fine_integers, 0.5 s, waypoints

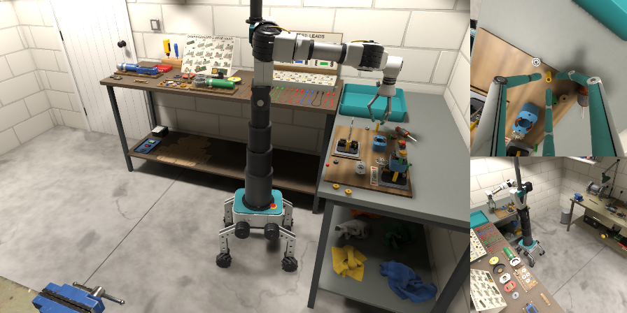R 620 67 918, 0 0 -100, 96 -28 0, 36, tips 0 -24 199, 21 12 199, -21 12 200. Base. Camera 22 -1445 1658, -9 83 -54, 100 9 -2
61970,6721,91782,-25063,-18893,-14,3575,0,-2409,19925,2144,1218,19948,-2064,1240,19957,0,0,0

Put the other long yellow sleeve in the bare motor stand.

61948,6740,88889,-25074,-18892,12,1027,0,-1022,19829,607,363,19756,-620,344,19766,14,15,0
